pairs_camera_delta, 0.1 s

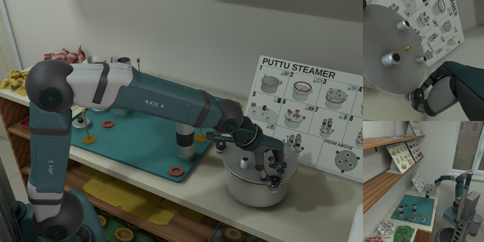R 230 142 945, 25 93 26, 80 -35 49, 12, tips 15 28 124, 15 65 125, 7 45 63. Base. Camera 781, -2 -83 -56

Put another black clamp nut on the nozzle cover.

position x=+0 y=+0 z=+0 grip=+4 thumb thumb_x=+0 thumb_y=-4 thumb_z=+0 index index_x=+0 index_y=+3 index_z=+0 middle middle_x=+0 middle_y=+0 middle_z=+0 | base forward=+0 left=+0 turn_left=+0.0
